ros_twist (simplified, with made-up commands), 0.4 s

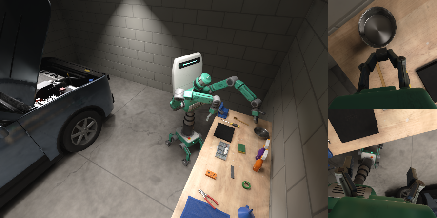R 446 -161 1131, 0 0 -100, 0 -100 0, 116. L 687 295 1025, 35 2 -94, 11 -99 2, 26. Base. Camera 1111 -1211 2211, -63 44 -64, 57 82 0

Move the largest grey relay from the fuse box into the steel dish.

right_twist: {linear: {x: 0.000, y: 0.002, z: 0.000}, angular: {x: -0.01, y: 0.00, z: 0.00}}
right_gripper: {position: 0.116}
left_twist: {linear: {x: 0.094, y: 0.043, z: -0.053}, angular: {x: 0.05, y: -0.16, z: -0.16}}
left_gripper: {position: 0.000}
cmd_vel: {linear: {x: 0.000, y: 0.000}, angular: {z: 0.000}}
